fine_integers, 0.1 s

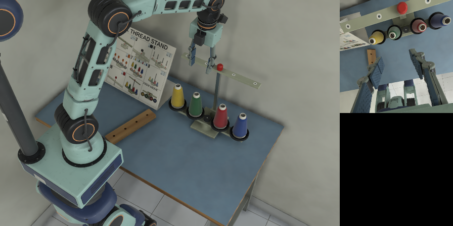R 502 -164 1133, 1 7 -100, 1 -100 -7, 60. Base. Camera -438 -670 2083, 54 37 -75, 56 -83 -1
50183,-16424,113348,-30717,-130,-105,5999,0,0,0

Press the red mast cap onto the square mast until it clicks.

47979,-15652,113748,-30676,-131,48,5998,7,2,0
